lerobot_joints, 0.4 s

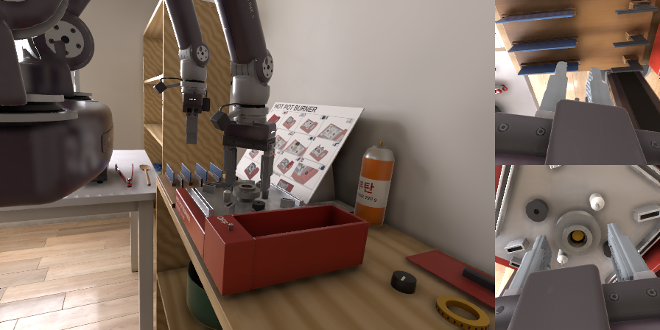R joints -32 18 47 81 1 29 -9, 404 26 102, 5 5 -100, 64 -77 0, 69. L joints 20 18 17 121 0 24 -36, 351 297 149, -1 0 -100, -27 -96 1, 26. Torso joints 723. Base. Camera 158 -492 262, 41 88 -22, 91 -41 7
{"right_j1.pos": -31.6, "right_j2.pos": 18.4, "right_j3.pos": 46.8, "right_j4.pos": 81.2, "right_j5.pos": 1.4, "right_j6.pos": 29.3, "right_j7.pos": -9.5, "right_grip.pos": 74, "left_j1.pos": 20.3, "left_j2.pos": 18.4, "left_j3.pos": 16.6, "left_j4.pos": 121.4, "left_j5.pos": 0.2, "left_j6.pos": 23.9, "left_j7.pos": -36.0, "left_grip.pos": 28, "t1.pos": 722.7, "forward.pos": 0.0, "left.pos": 0.0, "turn_left.pos": 0.0}

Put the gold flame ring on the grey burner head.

{"right_j1.pos": -22.5, "right_j2.pos": 14.4, "right_j3.pos": 43.4, "right_j4.pos": 82.6, "right_j5.pos": 2.0, "right_j6.pos": 36.4, "right_j7.pos": -19.0, "right_grip.pos": 74, "left_j1.pos": 20.3, "left_j2.pos": 18.5, "left_j3.pos": 16.5, "left_j4.pos": 121.3, "left_j5.pos": 0.2, "left_j6.pos": 24.0, "left_j7.pos": -35.9, "left_grip.pos": 28, "t1.pos": 722.6, "forward.pos": 0.1, "left.pos": 0.0, "turn_left.pos": 0.0}
